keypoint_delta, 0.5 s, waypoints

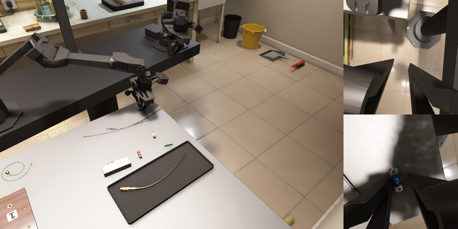R -117 646 765, -5 100 6, -49 -8 87, 22. L 5 482 907, -18 98 -10, -48 0 87, 21. Camera 659, 1 67 74, 100 -1 0

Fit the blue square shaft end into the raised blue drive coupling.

R488439473498499500510501495 L483513463499500500499500500
